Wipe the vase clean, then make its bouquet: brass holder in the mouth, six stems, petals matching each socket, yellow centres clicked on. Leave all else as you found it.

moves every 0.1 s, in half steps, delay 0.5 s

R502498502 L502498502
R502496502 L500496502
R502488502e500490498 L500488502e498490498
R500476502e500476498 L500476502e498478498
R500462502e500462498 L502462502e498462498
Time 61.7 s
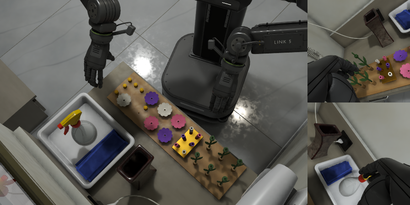C568 R452725363500600500462500408080t513490603i518589604m503590605r489590602l476588586e426681453 L539741348500600500538500593081t513510603i518411604m503410605r489410602l476412586e621677365

R500448502e500450498 L502448502e500450500
R502436502e502442498 L502436502e500442502
R502430502e502440498 L502432502e500440502
R502432502e502440498 L502432502e500440502
R502436502e502442498 L502436502e500442500
R500442502e500444498 L500442502e498444498
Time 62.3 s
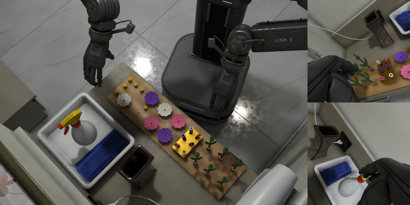C568 R452720363500600500462500408080t513490603i518589604m503590605r489590602l476588586e426676453 L539736348500600500538500593081t513510603i518411604m503410605r489410602l476412586e621672365

R500444502e500444498 L500444502e498446498
R500444502e500444498 L500444502e498446498
R502444502e500444498 L502444502e498446498
R502440502e500442498 L502440502e500442500
R502442502e500444498 L502444502e498444498
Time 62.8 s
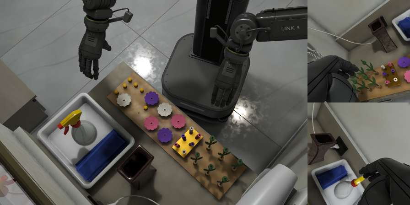C568 R452707363500600500462500408080t513490603i518589604m503590605r489590602l476588586e426664453 L539723348500600500538500593081t513510603i518411604m503410605r489410602l476412586e622659365

R502442502e500444498 L502444502e498444498
R500442502e500442498 L500442502e498444498
R500440502e500442498 L500440502e498442500
R500442502e500444498 L500442502e498444500
R502444502e500446498 L502446502e498446500
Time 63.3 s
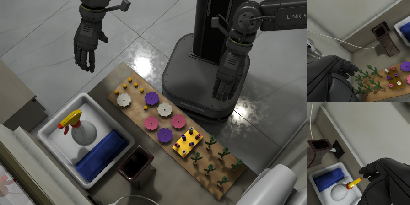C568 R452696363500600500462500408080t513490603i518589604m503590605r489590602l476588586e426653453 L539712348500600500538500593081t513510603i518411604m503410605r489410602l476412586e622648365

R502444502e500446498 L502446502e500448500
R502446502e500446498 L502446502e500448498
R502452502e500446498 L502450502e498448496
R502462504e498452498 L502460502e496454496
R502474504e500468498 L500474502e496468494
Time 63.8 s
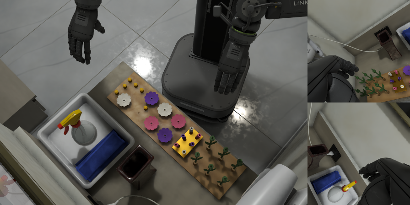C568 R452685363500600500462500408080t513490603i518589604m503590605r489590602l476588586e426642453 L538701348500600500538500593081t513510603i518411604m503410605r489410602l476412586e621637365

Le496484496
hold
L502496502
hold
hold
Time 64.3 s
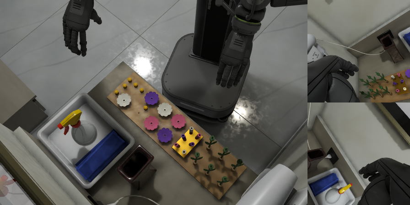C568 R452675363500600500462500408080t513490603i518589604m503590605r489590602l476588586e426632453 L539691347500600500538500593081t513510603i518411604m503410605r489410602l476412586e621627365

hold
L500498502
L492506502500506498500
L468526504504520492500
L432556510509540485500
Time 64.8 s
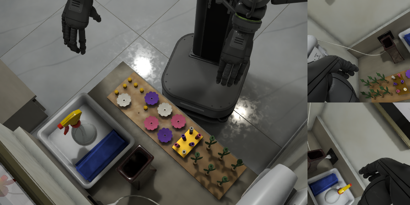C568 R452674363500600500462500408080t513490603i518589604m503590605r489590602l476588586e426631453 L539690348500600500538500593081t513510603i518411604m503410605r489410602l476412586e621626364

L389594520513566479500
L348630542517588479500
L318660576517606483500
L304672611518616493500
L305668643516614505500
L326644655515602515500
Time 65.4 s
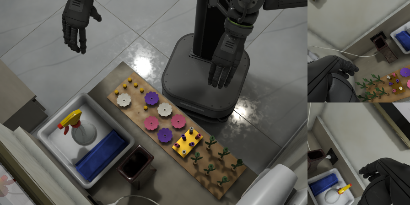C568 R453674363500600500462500408080t513490603i518589604m503590605r489590602l476588586e426631453 L530697349508600503554493584081t513510603i518411604m503410605r489410602l476412586e612628360

L362610646513582521500
R504496502 L406572611509556520500
L447538567
hold
hold
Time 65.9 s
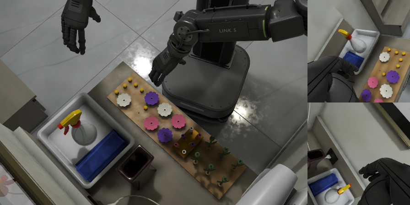C568 R452674363500600500462500408080t513490603i518589604m503590605r489590602l476588586e426631453 L497727366519598505593481531081t513510603i518411604m503410605r489410602l476412586e581644354

hold
hold
hold
hold
L504498502
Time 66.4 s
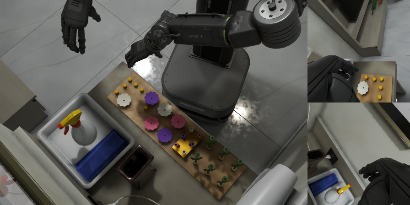C568 R452674363500600500462500408080t513490603i518589604m503590605r489590602l476588586e426631452 L481739383512599505599488500081t513510603i518411604m503410605r489410602l476412586e563660358

L506498504
hold
hold
L504498502
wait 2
R506500502500500498500
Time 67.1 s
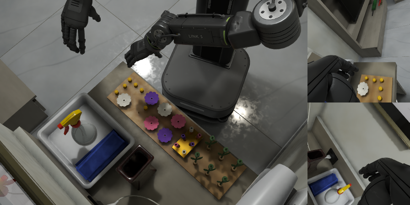C568 R452674363500600500462500408080t513490603i518589604m503590605r489590602l476588586e426631453 L482739383511599506599489500081t513510603i518411604m503410605r489410602l476412586e564660358

R518502501499502490500
R544508502499506472500
R578512502499512446500
R614510504502520416500e496520492
R647498506506530388500e494524492
R669478509517540361500e493530490
R677448511531554338500e491536490
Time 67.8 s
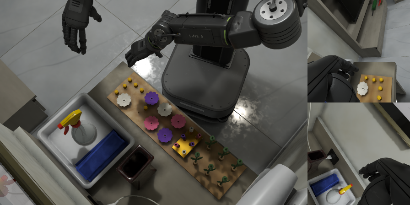C568 R453674363503600500461501408080t513490603i518589604m503590605r489590602l476588586e426631452 L482739384511599506599489500081t513510603i518411604m503410605r489410602l476412586e564660358

R667414507550566317500e490544493
R640386501572576304500
R597368487595580293500
R549370471615580290500
R500392456631576289500
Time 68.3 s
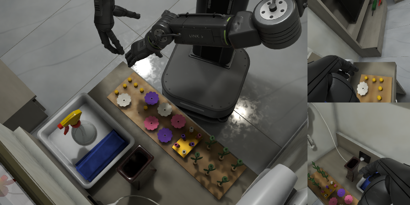C568 R485673364573569495457540419080t513490603i518589604m503590605r489590602l476588586e424636451 L482739384511599506599489500081t513510603i518411604m503410605r489410602l476412586e564660358

R461426446643570292500
R435472445647564298500
R425514450646556308500
R428550462637552322500
R439574477626546341500
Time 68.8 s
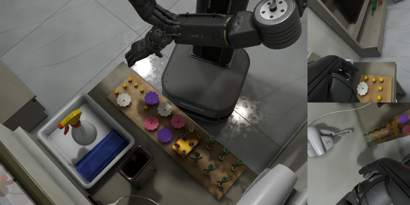C568 R503645359576458450533591474080t513490603i518589604m503590605r489590602l476588586e422645450 L482739384511599506599489500081t513510603i518411604m503410605r489410602l476412586e564660358

R456582492611540366500
R470580504592534389500
R482568509574528416500
R493550510553520441500
R496528508530512466500
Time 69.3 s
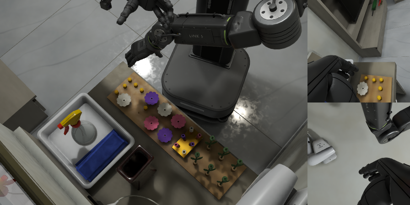C568 R487648347493494400600496494080t513490603i518589604m503590605r489590602l476588586e421655451 L482739384511599506599489500081t513510603i518411604m503410605r489410602l476412586e564660358

R500512506
R502504504
hold
R504498502500500500500
R504498502
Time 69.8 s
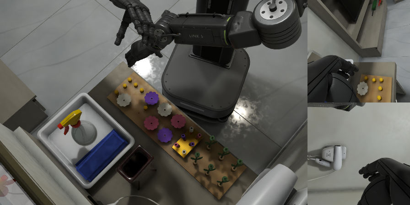C568 R482662349488546412580452464080t513490603i518589604m503590605r489590602l476588586e421659452 L482739384511599506599489500081t513510603i518411604m503410605r489410602l476412586e564660358

hold
B506503497
B516507492
B527512486
B537517481
B544520477
B548522475
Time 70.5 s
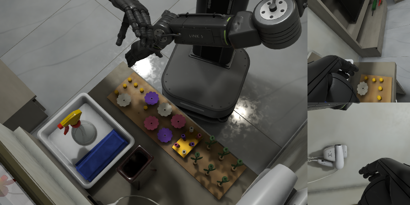C568 R482663349489550414577450461080t513490603i518589604m503590605r489590602l476588586e421660452 L482739384511599505599489500081t513510603i518411604m503410605r489410602l476412586e564660357

B549522475
B548521476
B544519478
B536516481
B527512486
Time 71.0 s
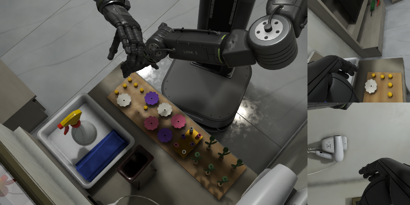C568 R475664334483550415575450456080t513490603i518589604m503590605r489590602l476588586e421660439 L477739368512599505599489494081t513510603i518411604m503410605r489410602l476412586e556660335

B516507492
hold
hold
hold
hold
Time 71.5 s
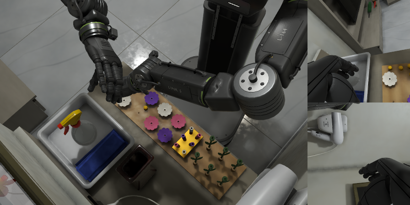C568 R464664315476550417571450450080t513490603i518589604m503590605r489590602l476588586e419660427 L469739349512599504598489486081t513510603i518411604m503410605r489410602l476412586e546660312

hold
hold
hold
hold
hold
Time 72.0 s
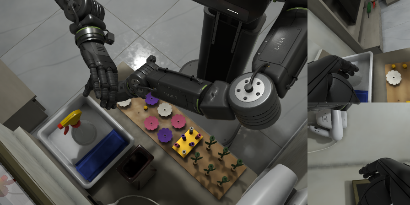C568 R464663315475549416571450450080t513490603i518589604m503590605r489590602l476588586e419660426 L469738349512599503598489485081t513510603i518411604m503410605r489410602l476412586e546660310

hold
hold
hold
R496484504502502498500t500504501i500496501m500496500r500496500l500497502 L504498492500504502500
R488474509504506496500t500510501i500490501m500490500r500490500l500493504 L505498484500506502500
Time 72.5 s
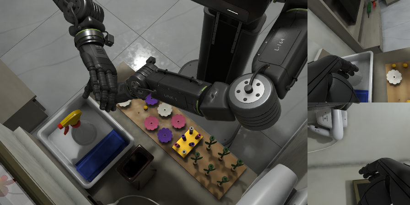C568 R463663314476550417571450450080t513490603i518589604m503590605r489590602l476588586e419660425 L469739348512599504598489485081t513510603i518411604m503410605r489410602l476412586e546660310

R469478518506510492500t500511501i500488501m500488500r500488500l500491504 L507498478500508502500
R453500523507516490500t500513500i500488500m500488500r500488500l501490504 L507498474500510502500
R439536523511522485500t500503500i500501500m500499500r500494500l501494502 L508498472500512502500
R433570522515528481500t500510500i500495500m500497500r500494500l500495501 L508498466500514502500
R439594517519532477500t500503500i500498500m500498500r500498500 L508500460500514504500
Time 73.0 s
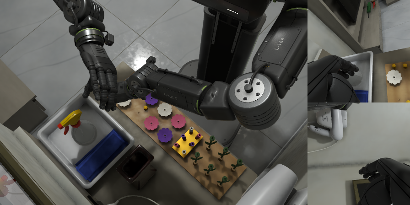C568 R463662314475550417570450449080t513492604i518586605m503587605r490587602l476586587e419658426 L469739347512599504598489484081t513510603i518411604m503410605r489410602l476412586e546660310

R448606511521534475500t500504500m500495500r500497500 L510500455500516504500
R460606506521534473500i500501500m500498500 L509500451500518504500
R470606502521536473500t500514499i500494500m500497500 L511498451498518504500
R476602499521536473500t499500500i500499500e505538480 L511498449498518504500
R480600497521536475500t500504500i500497500m500497500e505536474 L509498451500518504500
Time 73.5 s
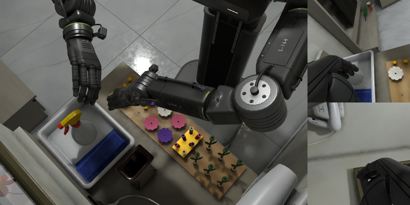C568 R452668318470558424557448437056t513507605i518574606m503576605r490573602l477574591e419661433 L469739341511599503597490476081t513510603i518411604m503410605r489410602l476412586e550660308

R482598495521536475500t500493500i500501500m500499500e506536468 L509500449500520504500
R484598493521536475500e508538464 L509500449500520504500
R488596493521536473500 L511500449500520504500
R490596493521536473500 L511500449500518504500
R492598492521536473500 L511500451498518504500
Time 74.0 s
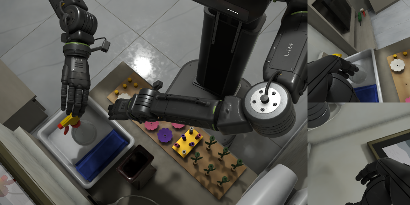C568 R444690320467574442530449419045t512513605i518570606m503571605r490571602l477573591e420669432 L471739332508600502593493465081t513510603i518411604m503410605r489410602l476412586e555664306

R491598490521534475500 L509500451498518504500
R493600490521534475500 L509500449498520504500
R493602488521536475500 L509500449500520504500
R495606488521536473500e523540451 L509500451500518504500
R495610486521536473500 L510500453500518504500
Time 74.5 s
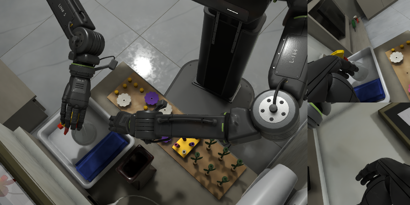C568 R440708319469586459502458409049t513508605i518571606m503571605r490571602l477573591e421676427 L472739322506600501588495453081t513510603i518411604m503410605r489410602l476412586e558669305

R495616486521536475500 L510500453500518504500
R497622486521534475500 L510500455500518504500
R497628486519534475500 L510502457498516504500
R499630488517532477500e545550448 L508500464498514504500
R500622492513526481500 L506502472498510502500
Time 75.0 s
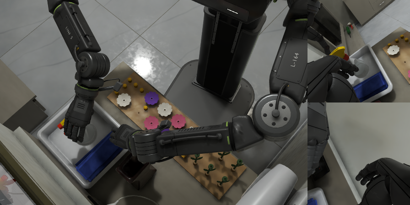C568 R438729317479595478473473408050t513508604i518571606m503571605r490571602l477573591e425685418 L473739312504600500581497442081t513510603i518411604m503410605r489410602l476412586e559674305

R502608494509518487500 L507500476500510502500
R502588498506510494500 L507500480500508502500
R504568500 L505500482500508502500
R502542502 L503498488
hold
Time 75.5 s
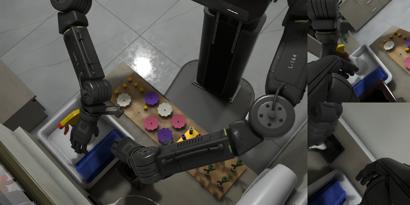C568 R438754315494600495448493415050t513508604i518571606m503571605r490571602l477573591e432694408 L474740303501600500574499433081t513510603i518411604m503410605r489410602l476412586e557677307

hold
hold
hold
hold
hold
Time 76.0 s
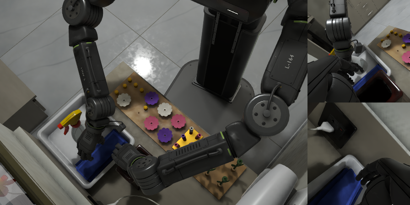C568 R438773314500600500441500419050t513508604i518571606m503571605r490571602l477573591e439702403 L474740298499600500570501429081t513510603i518411604m503410605r489410602l476412586e554678309

R504498502
R504496502
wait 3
R502512502 L504516502t500498501i500502501m500503500r500503500l500502501
R500528502 L506534500t500496501i500505501m500505500r500505500l500503502e483512511
R500548502 L506552500500500498500t500496501m500505500r500505500
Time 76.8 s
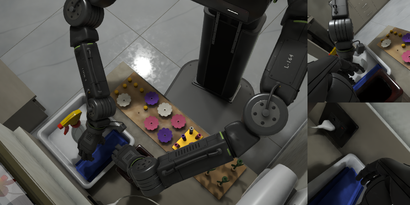C568 R438773314500600500441500419050t513508604i518571606m503571605r490571602l477573591e439702403 L474740298500600500570500428081t513510603i518411604m503410605r489410602l476412586e554678309

R500558504 L504560502t500494500i500505500m500505500r500505500
R502554504 L502558502t500494500i500505500m500505500r500505500l500503502
R500544504 L502550504t500495500i500505500m500505500r500505500l500504502
R502526502 L504534502t500494500i500505500m500505500r500505500
Lt500494500i500505500m500505500r500505500l500503501
Lt500495500i500505500m500505500r500505500l501503501
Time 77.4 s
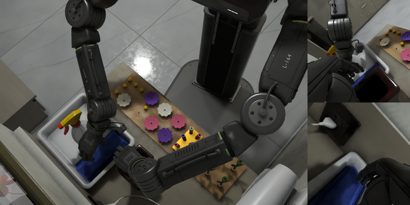C568 R438778314500600500441500419050t513508604i518571606m503571605r490571602l477573591e441704402 L475745297500600500570500428078t513506604i518416605m503415605r490415602l476415587e552681311

Lt500495500i500499500m500505500r500505500
Lt500495500i500499500m500501500r500505500l500505502
Lt500487500i500508501m500503500r500502500l500507502
Lt501473497i500516500m500507500r500503500l500505502
Lt502462492i500521499m500511499r500505500
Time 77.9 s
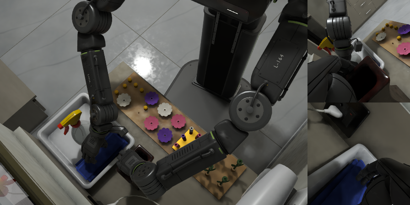C568 R438785314500600500441500419050t513508604i518571606m503571605r490571602l477573591e444706401 L475754297500600500570500428063t513498604i518423605m503422605r490422602l476419590e549684314

hold
Lt500463491i499520498r500505500l501503501
Ll501502501
Li500521498m500510498
hold
